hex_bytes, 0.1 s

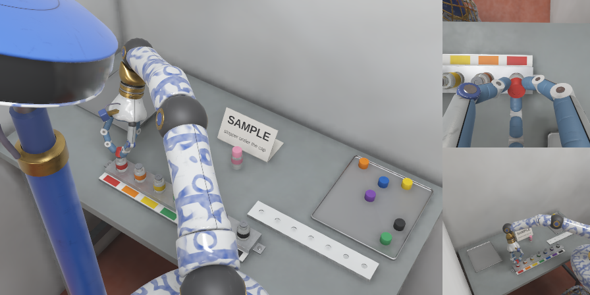R -256 1051 1004, -23 91 -35, -47 21 86, 19, tips 0 -17 146, 15 9 146, -16 9 146. Base. Camera 1134, 0 72 69, 100 0 0

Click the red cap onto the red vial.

80C7FF80F7FC7EE801F82800800800800800800800800800800800800
